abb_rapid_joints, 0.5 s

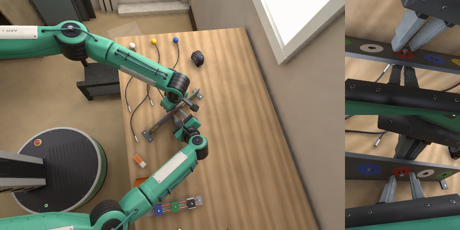R joints 67 17 -70 42 123 -68 59, 776 -50 848, -2 84 -54, 80 33 50, 28. L joints 82 -2 -90 40 84 -84 156, 759 -11 857, 0 0 -100, -91 -41 0, 8. Torso joints 610. Camera 588 -281 1655, 19 28 -94, 94 -32 10
T_ROB_R: MoveAbsJ [67.0,16.8,-69.6,41.7,123.2,-67.5,58.6], vmax, fine, tool0;
T_ROB_R: g_MoveTo 27.7;
T_ROB_L: MoveAbsJ [81.5,-1.6,-89.8,39.6,84.1,-83.5,155.5], vmax, fine, tool0;
T_ROB_L: g_MoveTo 7.7;
Set_torso [609.7];

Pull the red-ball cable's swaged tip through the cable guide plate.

T_ROB_R: MoveAbsJ [66.9,16.7,-69.6,41.9,123.2,-67.4,58.8], vmax, fine, tool0;
T_ROB_L: MoveAbsJ [81.5,-2.2,-89.7,38.6,84.0,-83.4,155.1], vmax, fine, tool0;
T_ROB_L: g_MoveTo 0.2;
